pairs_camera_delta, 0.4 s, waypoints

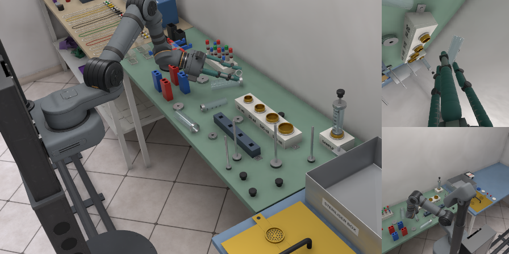R 178 -204 1742, 96 27 2, 13 -51 85, 38. Base. Camera 1069, -13 -79 -60

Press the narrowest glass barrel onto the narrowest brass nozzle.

position x=+21 y=-1 z=-27 rotation rx=-31.8 ry=+1.3 rz=-7.2 grip=-38
